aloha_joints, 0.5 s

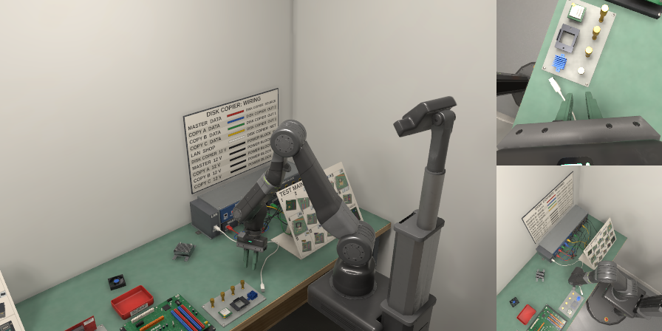R joints -29 40 103 29 39 -110, 401 198 75, -13 27 -95, 90 43 0, 24. Torso joints 536. Base. Camera -664 1061 1189, 69 -57 -44, -65 -76 -4
[-0.500, 0.706, 1.799, 0.498, 0.681, -1.915, 0.22, 0.536, 0.000, 0.000, 0.000]

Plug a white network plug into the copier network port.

[-0.525, 0.731, 1.847, 0.483, 0.754, -2.312, 0.22, 0.536, 0.000, 0.000, 0.000]
